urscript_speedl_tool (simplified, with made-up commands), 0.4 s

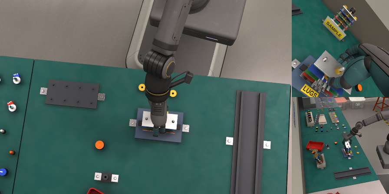R 30 1234 194, 4 100 -2, -11 -1 -99, 39, tips 13 13 104, 18 64 105, 3 65 105. Base. Camera 1344, -1 98 21, 100 1 0

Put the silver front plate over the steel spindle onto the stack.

speedl(in_tool([0.001, -0.001, 0.008, 0.00, 0.00, 0.00]), a=5)
rq_move(179)
set_thumb([0.000, 0.000, 0.000])
set_index([0.000, 0.000, 0.000])
set_middle([0.000, 0.000, 0.000])
set_base([0.000, 0.000, 0.000])
